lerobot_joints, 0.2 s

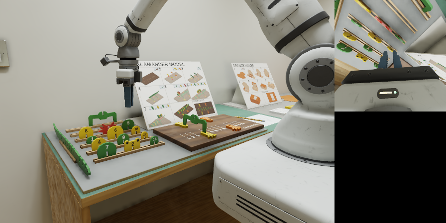R joints -16 33 100 0 47 -27, 586 147 131, 0 0 -100, 68 -73 0, 14. Torso joints 546. Base. Camera -96 521 293, 76 -61 -24, -62 -78 2
{"j1.pos": -15.7, "j2.pos": 33.1, "j3.pos": 100.1, "j4.pos": -0.2, "j5.pos": 46.6, "j6.pos": -27.3, "grip.pos": 13, "t1.pos": 545.8, "forward.pos": 0.0, "left.pos": 0.0, "turn_left.pos": 0.0}

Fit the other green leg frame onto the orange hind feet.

{"j1.pos": -17.8, "j2.pos": 37.7, "j3.pos": 91.7, "j4.pos": -0.1, "j5.pos": 50.3, "j6.pos": -34.9, "grip.pos": 13, "t1.pos": 545.8, "forward.pos": 0.3, "left.pos": 0.0, "turn_left.pos": 0.0}
